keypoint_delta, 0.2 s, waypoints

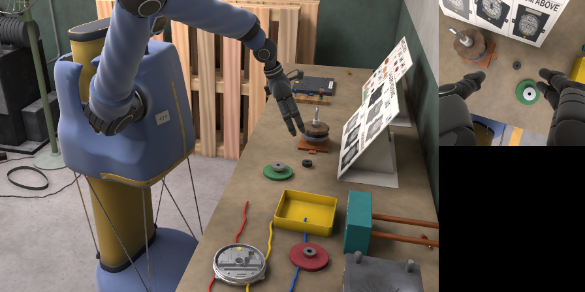R 247 654 1413, 41 91 -2, -2 -1 -100, 107, tips 0 -65 177, 15 64 178, -15 63 178. Base. Camera 820, 0 47 88, 100 1 0

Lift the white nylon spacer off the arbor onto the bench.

R541474542481503513497506504t500500500i500500500m500501500 B500500500
